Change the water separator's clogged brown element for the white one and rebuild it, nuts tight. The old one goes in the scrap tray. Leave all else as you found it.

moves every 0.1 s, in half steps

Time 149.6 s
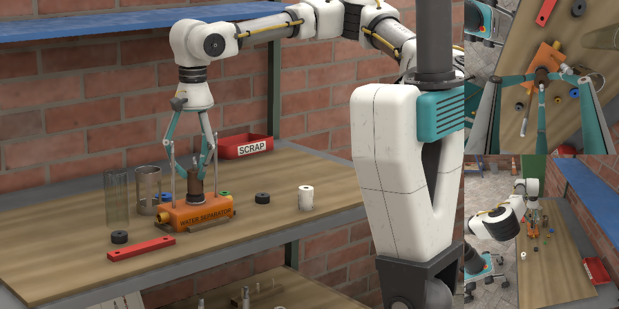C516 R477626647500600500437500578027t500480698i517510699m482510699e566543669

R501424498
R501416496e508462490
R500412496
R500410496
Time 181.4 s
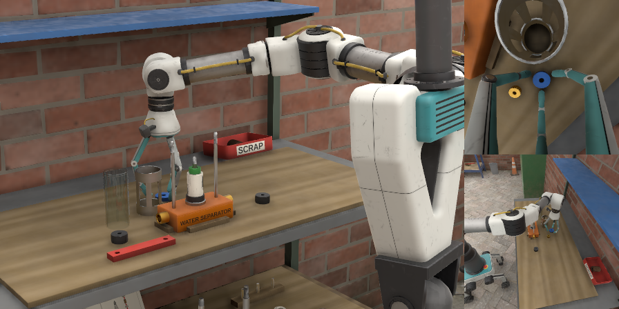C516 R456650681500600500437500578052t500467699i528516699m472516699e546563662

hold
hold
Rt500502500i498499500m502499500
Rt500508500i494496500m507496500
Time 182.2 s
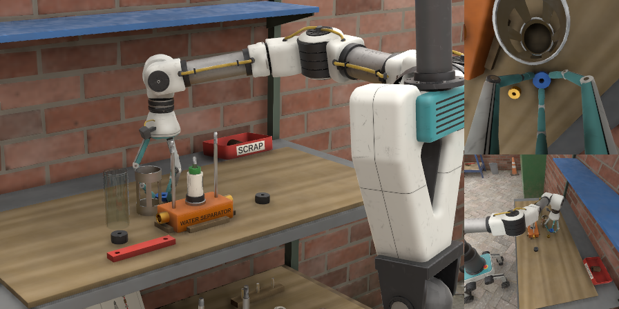C516 R456650681500600500437500578036t500476699i522512699m479512699e546563662

Rt500516495i480488493m520489493
Rt500514496i480489493
hold
Rm519489493
hold
Ri480490493
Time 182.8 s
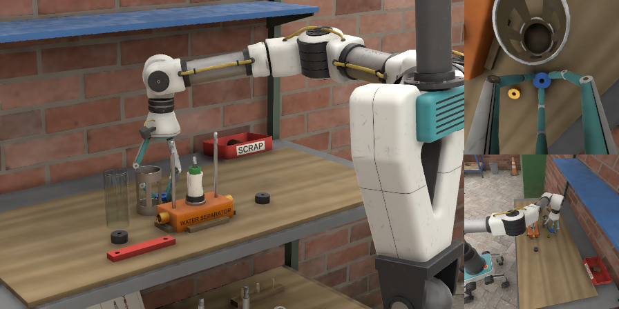C516 R456651681500600500437500578034t500477698i521512699m479512699e546563662

hold
R501492498
R501482498
R502458494e499476497
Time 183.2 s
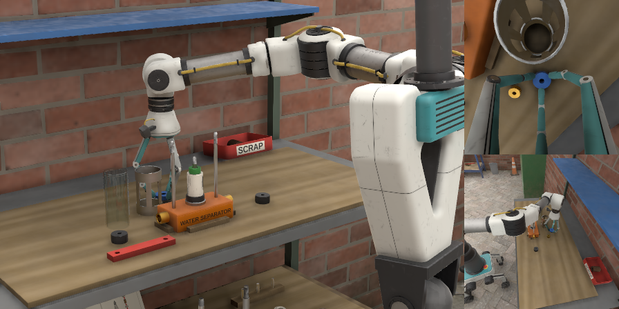C516 R456649682500600500437500578034t500477698i521512699m479511699e546563662

R506428490
R513398477
R523380464501500498500
R533374444
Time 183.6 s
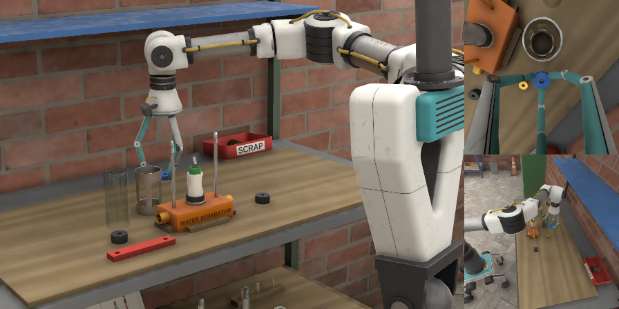C516 R458634678500600500437500578034t500477698i521512699m479511699e549555663

R543378429m520490493e547432512
R552390413e554434515
R560402403e559442513
R564420394e556450511
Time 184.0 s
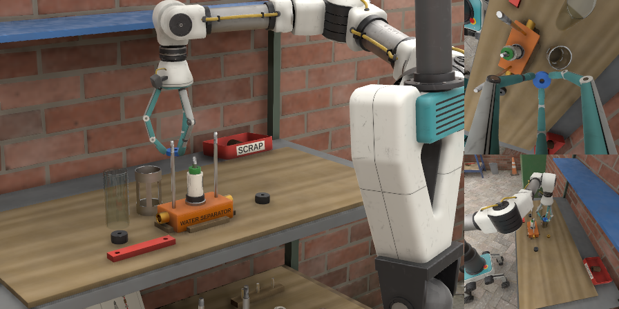C516 R466617665500600501437499578034t500478698i521512699m479512699e558544665

R569436387e554458511
R564458394e544470509
R554486414e533486509
R535504445
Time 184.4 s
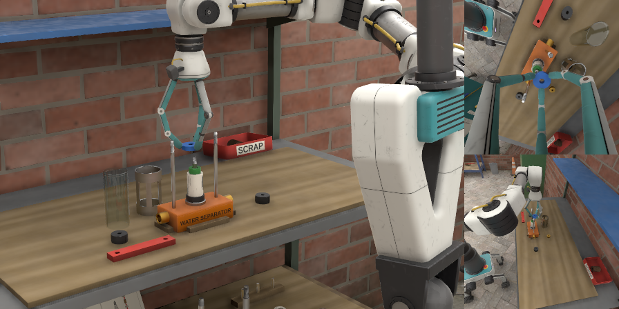C516 R476611649500600501437499578034t500478698i521512699m479512699e566538667

R516508470
hold
hold
hold
R501498498
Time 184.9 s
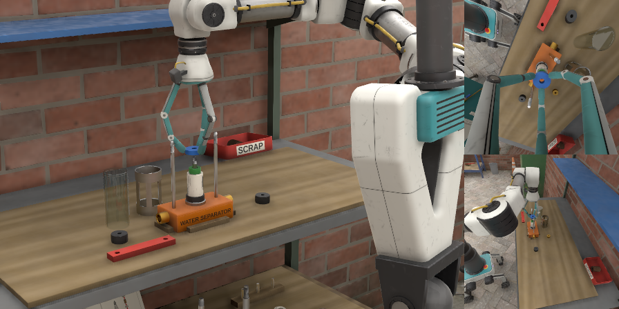C516 R477612647500600500437500578034t500478698i521512699m479512699e567538667

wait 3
Rt500512497i479490493m521491493
R499498497
hold
hold
R501502498
R501504498
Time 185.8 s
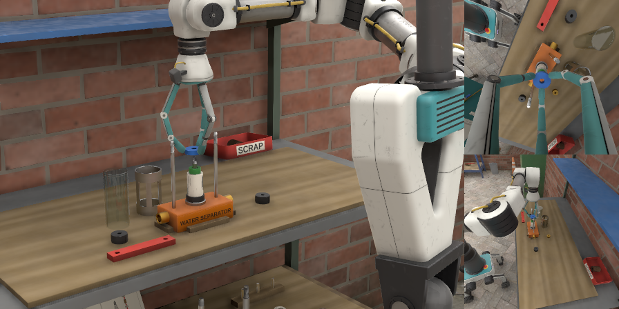C516 R477612647500600500437500578034t500478698i521512699m480512699e567538667

R501510498
R501514496
R501520496
R501524496
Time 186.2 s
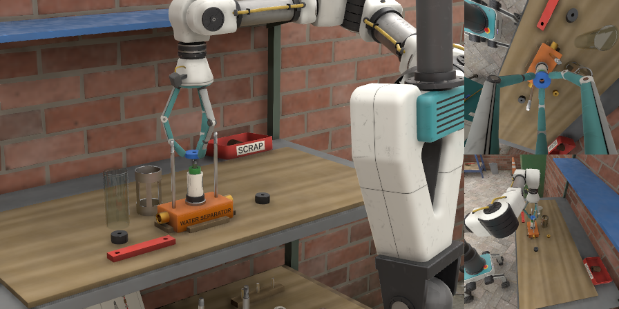C516 R477614647500600500437500578034t500478698i521512699m480512699e567539668

R501528498
R499530497
R500524496
R500516496
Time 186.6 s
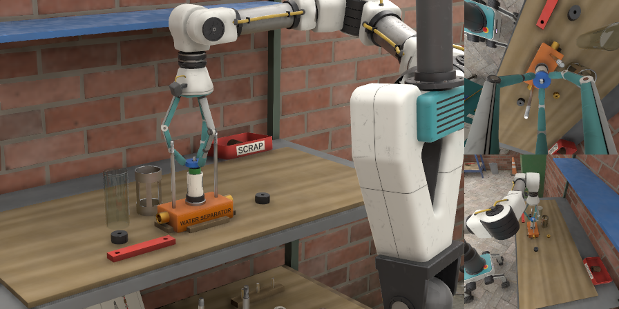C516 R477619647501600500437500578034t500478698i521512699m480512699e566542668

hold
hold
R501500498t500509498i484493495m516492495
Rt500503500i494498499m505497499
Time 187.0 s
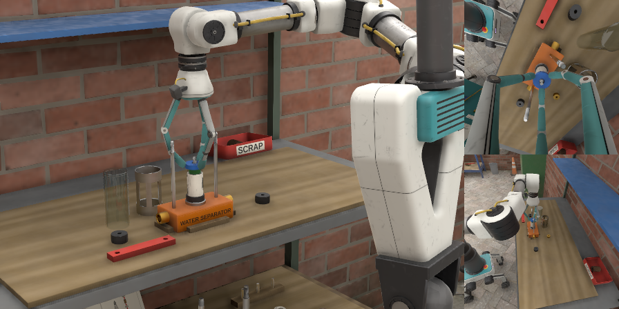C516 R477620647500600500437500578034t500477698i521512699m479512699e566542668

Rt500499500i501500500m499500500
Rt500499500i501501500m499501500
Rt500498500i501501500m499501500
Rt500498500i502501500m499501500
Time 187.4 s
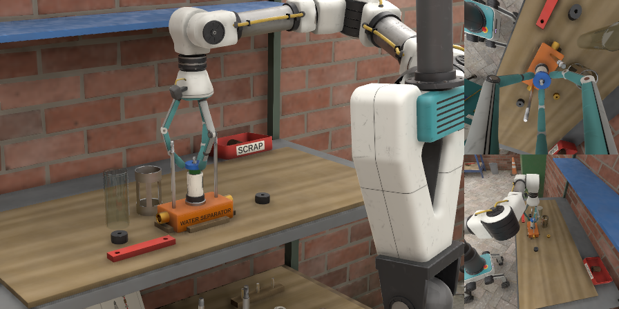C516 R477620647500600500437500578039t500475699i523513699m477513699e566542668

Rt500495500i504503500m496503500
Rt500495500i504502500m495503500
Rt500496500i503502500
Rt500497500
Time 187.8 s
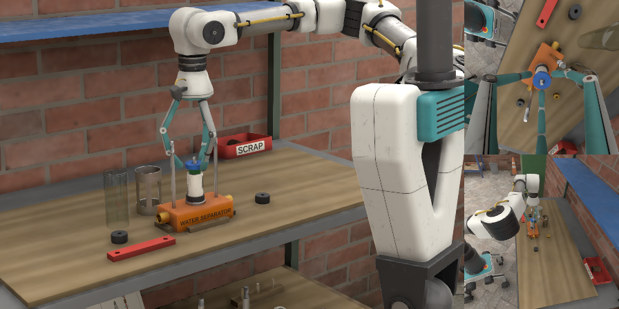C516 R477620647500600500437500578050t500469699i527516699m472516699e566542668

Rt500498501
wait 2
R501494498
R501488498
R501478496
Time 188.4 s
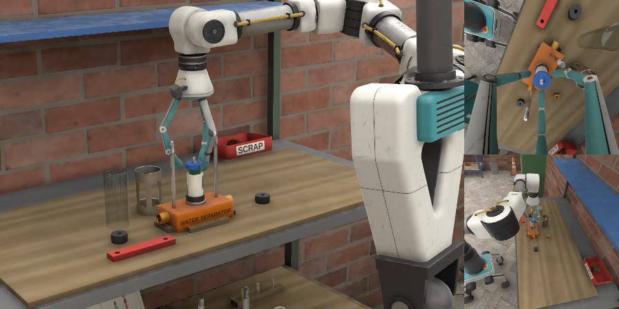C516 R477620647500600500437500578052t500467700i528516699m472516699e567542668

R501468498500498500500t500503500i498499500m502499500
R499444502500486500500t500505500i496498500m504498500e507476494
R497422512500470500500t500505500
R495412535500444500500t500504500i497498500m504498500
